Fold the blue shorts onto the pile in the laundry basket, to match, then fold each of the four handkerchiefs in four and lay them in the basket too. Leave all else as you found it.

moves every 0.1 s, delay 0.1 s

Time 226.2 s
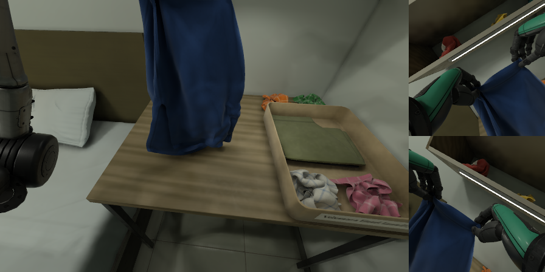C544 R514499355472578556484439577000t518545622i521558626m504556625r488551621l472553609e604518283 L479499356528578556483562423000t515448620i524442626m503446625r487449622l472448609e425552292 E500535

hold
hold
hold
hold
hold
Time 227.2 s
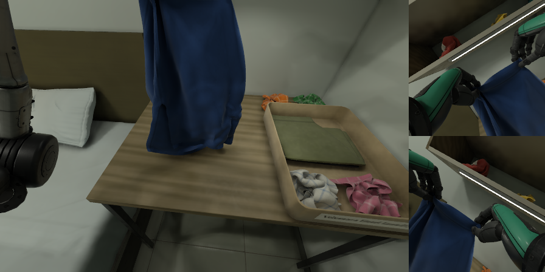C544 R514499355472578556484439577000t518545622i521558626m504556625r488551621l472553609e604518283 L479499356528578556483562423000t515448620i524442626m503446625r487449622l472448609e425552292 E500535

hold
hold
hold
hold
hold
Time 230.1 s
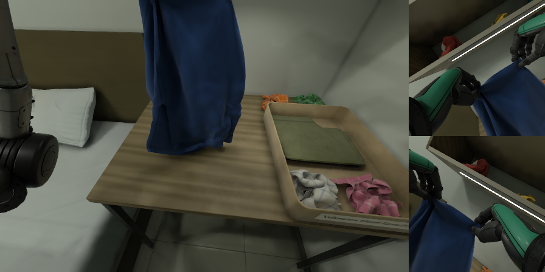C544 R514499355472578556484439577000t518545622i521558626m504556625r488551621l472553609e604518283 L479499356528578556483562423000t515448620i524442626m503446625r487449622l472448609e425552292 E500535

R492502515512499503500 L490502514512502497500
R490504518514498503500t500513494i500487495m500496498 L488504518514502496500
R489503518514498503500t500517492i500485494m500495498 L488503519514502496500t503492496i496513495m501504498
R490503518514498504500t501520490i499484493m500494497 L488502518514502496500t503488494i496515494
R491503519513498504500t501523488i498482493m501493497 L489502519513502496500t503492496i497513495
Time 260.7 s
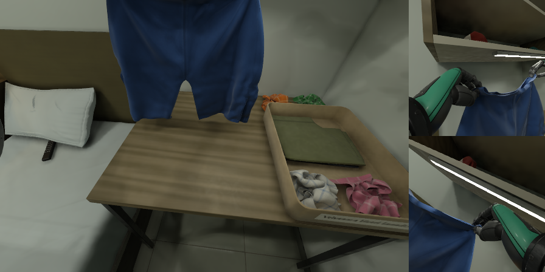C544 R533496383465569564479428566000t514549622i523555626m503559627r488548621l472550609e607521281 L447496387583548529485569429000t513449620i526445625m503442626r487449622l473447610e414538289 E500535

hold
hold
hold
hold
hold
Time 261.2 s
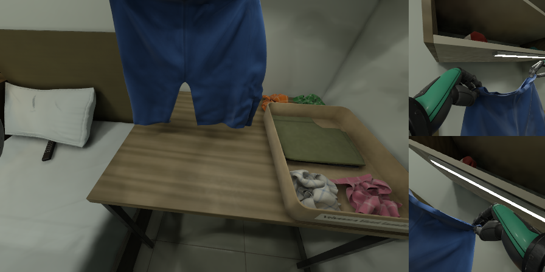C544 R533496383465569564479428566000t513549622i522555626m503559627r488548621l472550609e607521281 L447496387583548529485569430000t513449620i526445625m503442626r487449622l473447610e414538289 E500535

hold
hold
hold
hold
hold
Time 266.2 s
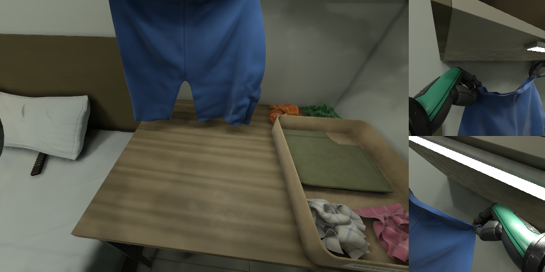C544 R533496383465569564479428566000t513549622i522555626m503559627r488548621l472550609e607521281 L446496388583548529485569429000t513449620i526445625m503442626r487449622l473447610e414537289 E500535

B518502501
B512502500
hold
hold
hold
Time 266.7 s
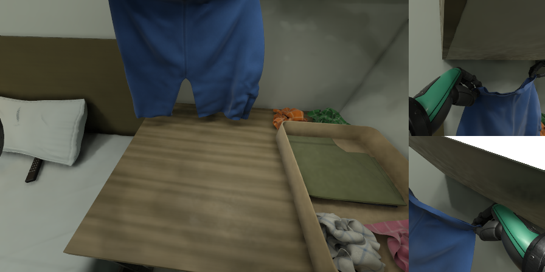C544 R533496383465569563479428566000t513549622i522555626m503559627r488548621l472550609e607521281 L447496387583548529485569429000t513449620i526445625m503442626r487449622l473447610e414537289 E500535

hold
hold
hold
hold
hold
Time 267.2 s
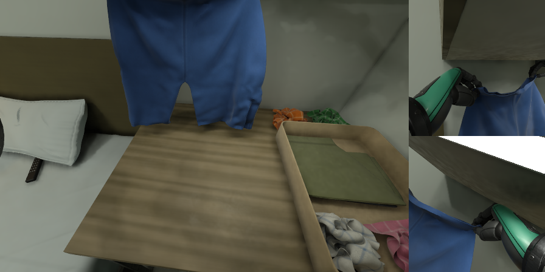C544 R533496383465569564479428566000t513549622i522555626m503559627r488548621l472550609e607521281 L447496388583548529485569429000t513449620i526445625m503442626r487449622l473447610e414537289 E500535

hold
L500499499
hold
hold
hold
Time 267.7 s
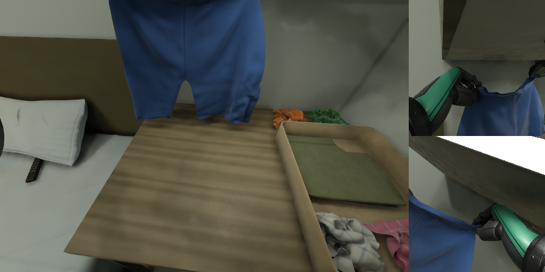C544 R533496383465569564479428566000t513549622i522555626m503559627r488548621l472550609e607521281 L447496387583548529485569430000t513449620i526445625m503442626r487449622l473447610e414538289 E500535

R500499499 L500499499
hold
hold
hold
hold
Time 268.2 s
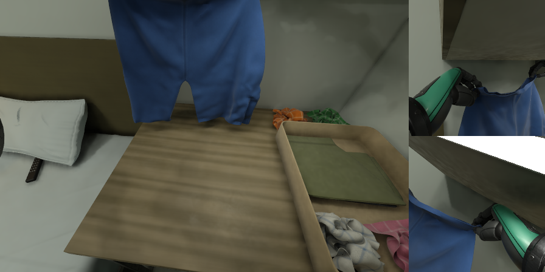C544 R533496383465569564479428566000t513549622i522555626m503559627r488548621l472550609e607521281 L447496388583548529485569430000t513449620i526445625m503442626r487449622l473447610e414538289 E500535

hold
hold
hold
hold
hold
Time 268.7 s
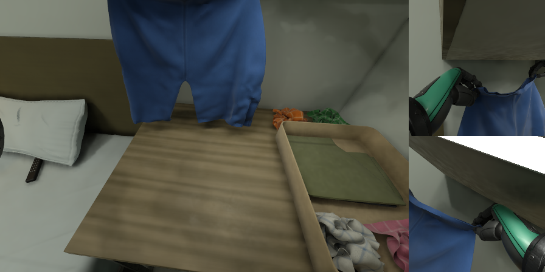C544 R533496383465569564479428566000t513549622i522555626m503559627r488548621l472550609e607521281 L447496388583548529485569430000t513449620i526445625m503442626r487449622l473447610e414538289 E500535

hold
hold
hold
hold
hold
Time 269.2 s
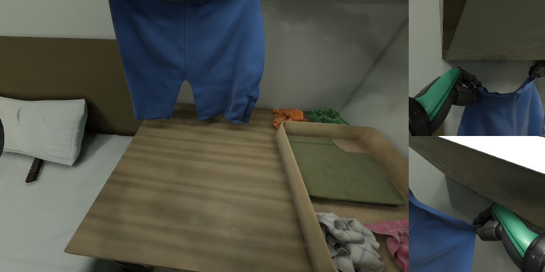C544 R533496383465569564479428566000t513549622i522555626m503559627r488548621l472550609e607521281 L447496388583548529485569430000t513449620i526445625m503442626r487449622l473447610e414538289 E500535

hold
hold
hold
hold
hold
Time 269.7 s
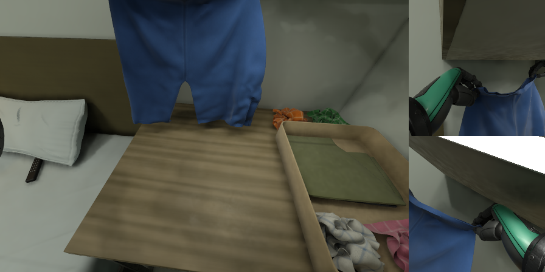C544 R533496383465569564479428566000t513549622i522555626m503559627r488548621l472550609e607521281 L447496388583548529485569430000t513449620i526445625m503442626r487449622l473447610e414538289 E500535

hold
hold
hold
hold
hold
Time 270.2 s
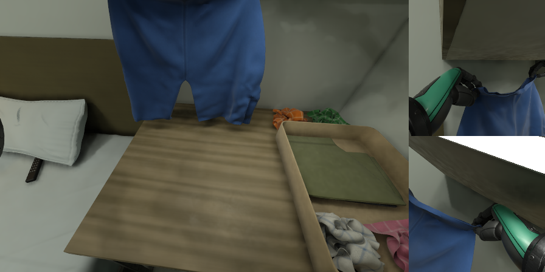C544 R533496383465569564479428566000t513549622i522555626m503559627r488548621l472550609e607521281 L447496388583548529485569430000t513449620i526445625m503442626r487449622l473447610e414538289 E500535

hold
hold
hold
hold
hold
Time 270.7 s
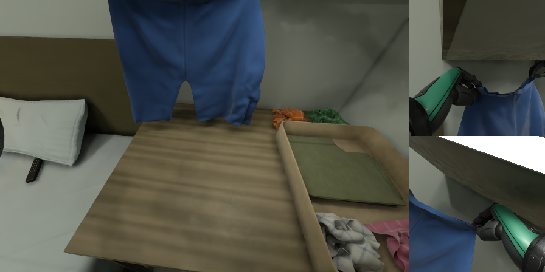C544 R533496383465569564479428566000t513549622i522555626m503559627r488548621l472550609e607521281 L447496388583548529485569430000t513449620i526445625m503442626r487449622l473447610e414538289 E500535

hold
hold
hold
hold
hold
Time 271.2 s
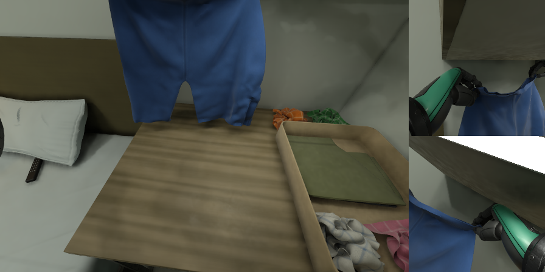C544 R533496383465569564479428566000t513549622i522555626m503559627r488548621l472550609e607521281 L447496388583548529485569430000t513449620i526445625m503442626r487449622l473447610e414538289 E500535

hold
hold
hold
hold
hold
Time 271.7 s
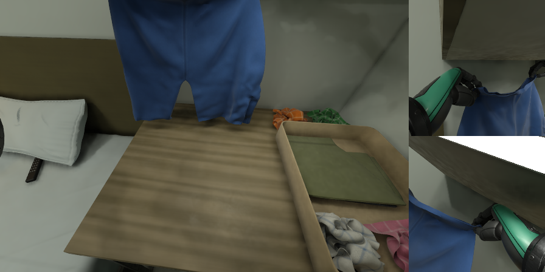C544 R533496383465569564479428566000t513549622i522555626m503559627r488548621l472550609e607521281 L447496388583548529485569430000t513449620i526445625m503442626r487449622l473447610e414538289 E500535

hold
hold
hold
hold
hold
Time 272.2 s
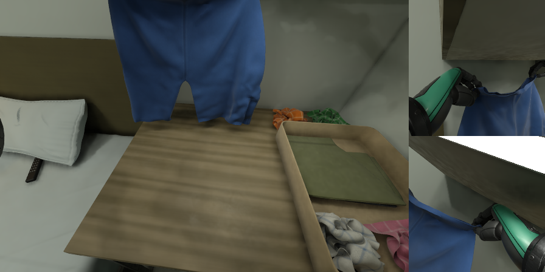C544 R533496383465569564479428566000t513549622i522555626m503559627r488548621l472550609e607521281 L447496388583548529485569430000t513449620i526445625m503442626r487449622l473447610e414538289 E500535

R505500500 L503500500498499501500
R509501501 L506500501496498501500
R512501502 L507500501496497501500
R512501502 L507501501496497501500
R511501502 L507501501495498501500
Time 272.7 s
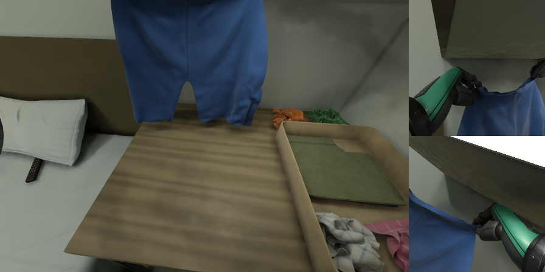C544 R536496384465569564479428566000t513549622i522555626m503559627r488548621l472550609e608521280 L449496388581550529486566426000t513449620i526445625m503442626r487449622l473447610e414537289 E500535

R510501501 L506500501495498501500
R510500501 L506501501496497501500
R510501501 L506501501496497501500
R507501501 L504502501
R503502500 L501501500
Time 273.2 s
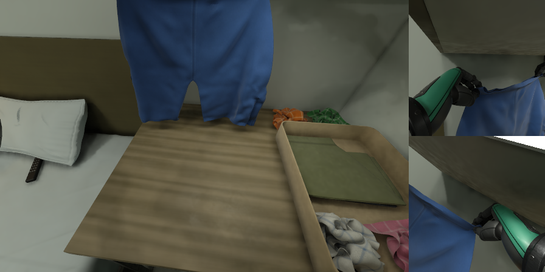C544 R541497385465569564479428566000t513549622i522555626m503559627r488548621l472550609e610523279 L452498389579554528488559420000t513449620i526445625m503442626r487449622l473447610e414537289 E500535

R500503499 L499502499
R500503499 L499503498
R500505497 L499505497
R500507494t504512494i498487495 L500507494
R500508493t503510496i498488496 L500508493
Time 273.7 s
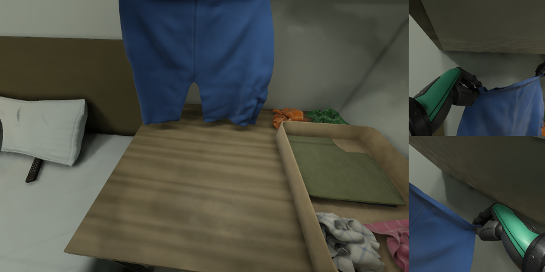C544 R542500385465569564479428566000t513549622i522555626m503559627r488548621l472550609e611524278 L452500389579554528488559420000t513449620i526445625m503442626r487449622l473447610e413539289 E500535

R500508492t504514493i498487494m501490495 L500509492
R500507488498500500500t504518492i497485494m501489495 L499507488
R500506483496500499500t503511496i497489496m501491496 L499506483
R500505479496500498500t504514494i497487495m502490496 L499506480
R499505478496500498500t505518491i498484493m502489495 L499506479500501500500
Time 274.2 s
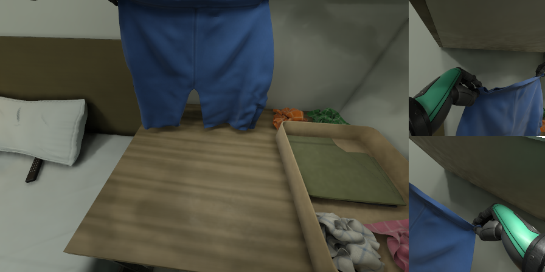C544 R542504380465571562479430568000t513549622i522555626m502559627r488548621l472550609e614526275 L452504384579554528488559420000t513449620i526445625m503442626r487449622l473447610e409545285 E500535

R499506475494500498500t505521489i498482492m502487494e510496487 L499506476500503501500
R498506471493500498500t506525486i498480491m502486493 L498506473500506503500
R497506469493500498500t506527484i497478490m502485493 L497506470501507504500
R497507469493499498500t507529482i498477489m502485492 L497508470501507504500
R498508471493498498500 L497509471501507504500
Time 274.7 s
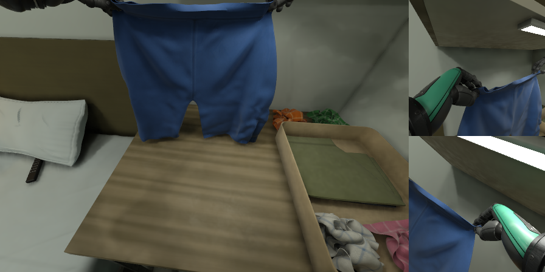C544 R541509366468577555477438575000t512550622i519555626m503559627r488548621l472550609e619525269 L452509371579557524482559421000t513449620i526445625m503442626r487449622l473447610e402552278 E500535

R498510472492497497500 L498510473500507505500e487505485
R497512472492497497500 L498512473500507506500
R497511472492497497500 L498512473500507506500
R497511473492497498500 L498511473500507505500
R498512473492496498500 L498512473501507505500
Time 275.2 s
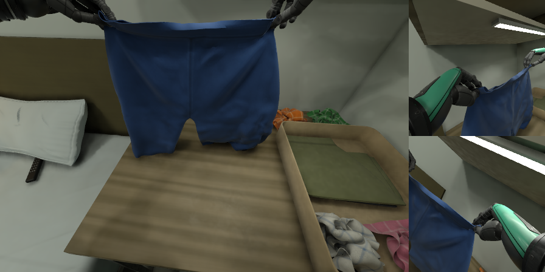C544 R540514350470585543471449581000t513550622i522555626m504560628r488548621l473550609e623525263 L451515356575564516468557425000t513449620i526445625m503442626r487449622l473447610e395555270 E500535

R497515474492496497500e505497490 L497514474501506505500
R497516475492496496500 L497516475501506505500
R497517475492496496500 L498518475501507504500
R497518475492497497500 L498518476501507504500
R497517475492497497500 L498518476501506504500
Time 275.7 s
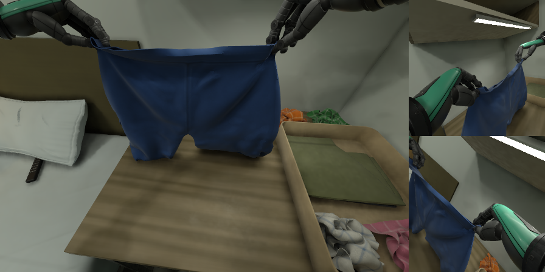C544 R539523336473592529463463585000t513550622i522555626m504560628r488548621l473550609e626525258 L450523342571570509455555430000t513449620i526445625m503442626r487449622l473447610e391559260 E500535

R497517476492496496500 L497518476501506504500
R497517476492496496500 L497518475501506504500
R497516477492497497500 L498516477501506504500
R499510485495498498500 L499510486
L499504495500502501500
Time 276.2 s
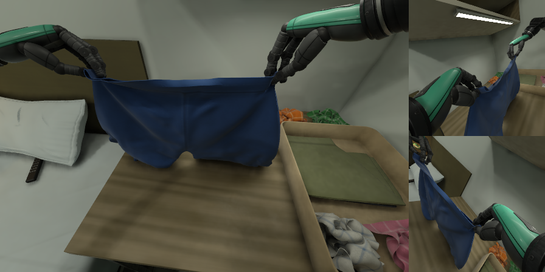C544 R538533323477596514456477587000t513550622i522555626m504560628r488548621l473550609e627526255 L449533330567574504444554436000t513449620i526445625m503442626r487449622l473447610e388563250 E500535

hold
Rt505522488i497481491m501486493
Rt504514493i497485494m501488495 L500499500
Rt503510495i498488495m501489495
R500499499
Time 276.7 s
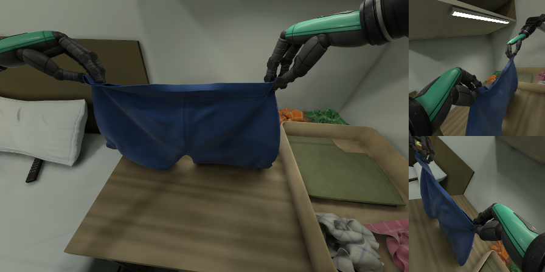C544 R538534322478597512455479587000t513550622i522555626m504560628r488548621l473550609e628526254 L449534329566575503443553437000t513449620i526445625m503442626r487449622l473447610e388564250 E500535

hold
Rt504511496
hold
hold
hold
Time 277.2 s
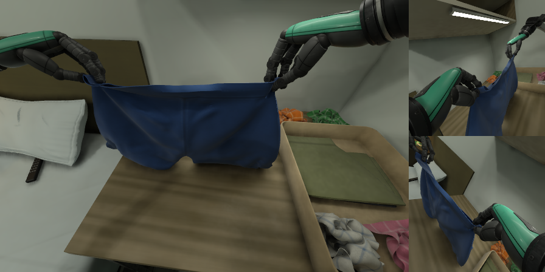C544 R538534322478597512455479587000t513549622i523555626m504560628r488548621l473550609e628526255 L449534329566575503443553437000t513449620i526445625m503442626r487449622l473447610e388564250 E500535

hold
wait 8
R501488508504501502500 L500488508500498498500
R502477517508503504500 L501477517499495496500
R503472521510504504500t504512494i497487495 L501472521499494495500
R503474521510504504500t503511495i497488495 L501473521499493494500
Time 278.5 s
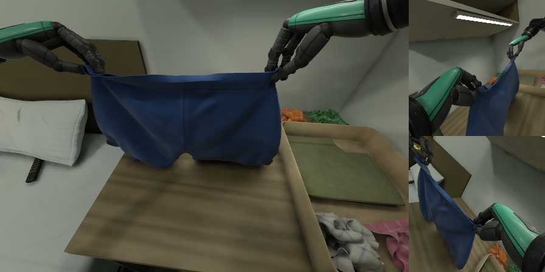C544 R538529325476595518457473586000t513549622i523555626m504560628r488548621l473550609e627526256 L449529332568573505446554435000t513449620i526445625m503442626r487449622l473447610e388562253 E500535

R503473521510503505500 L501473521500493494500
R503472521510503505500 L501473520500493495500
R503472521510504504500e497494505 L501472520500494495500e503494510
R503474521510504504500 L501473521500494494500e504487516
R503478521509503504500t504513495i498487495 L501477521499494495500e506489516
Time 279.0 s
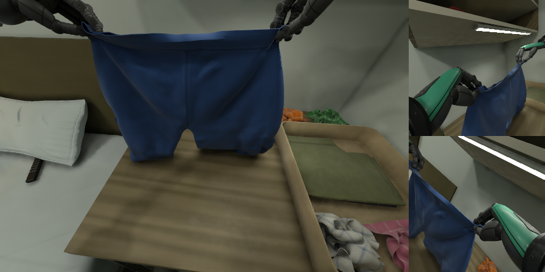C544 R539515338470588536465455582000t513549622i522555626m504560628r488548621l473550609e625524259 L450515343574566512460558429000t513449620i526445625m503442626r487449622l473447610e391556262 E500535

R503482522509503503500t505516492i498485494m501488494 L501481521500494496500
R504484522509503503500t504511495i499488495m501489495 L502483521500494496500
R504484522508503503500t504512495i499487495 L502484522500494496500
R504484523508502503500t504511495 L502483522500494496500
R503484523508502503500 L502484521501494496500
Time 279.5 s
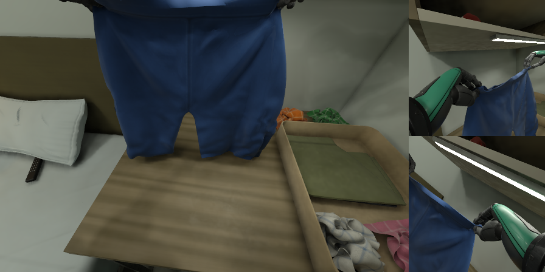C544 R540504350467580550473441576000t513549622i523555626m503560628r488548621l473550609e623523263 L451504355578560518472560425000t513449620i526445625m503442626r487449622l473447610e395551271 E500535

R503484523508503503500t504513494i497487495 L502484521501494496500
R503485522508503503500t504517492i497485494m501488494 L502484522500494496500
R503491524506502502500t504513494i497487495m501489495 L502490524499495497500
R503497528504500501500t504512495i498488495m501490495 L502496527499496498500
R503499530t504515494i498486495m501489495e490499513 L502499529499497499500
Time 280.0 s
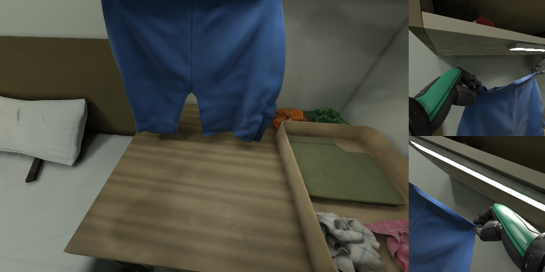C544 R541497363466571561479431569000t513549622i522555626m503559628r488548621l473550609e619523268 L452497367580555526483561423000t513449620i526445625m503442626r487449622l473447610e401546279 E500535

R503499529502500500500t505518491i498484493m501488494e490497512 L501499529499497499500
R503498528t506522489i498482493m501487494e490498511 L501499528499497499500
R502499527502501501500t506525486i498480491m501486493r500499500 L502499525499497499500
R501499520502501501500t507528484i497479490m502485492 L501499519499498500500
R501500514t507530482i496478489m502484492 L500499514
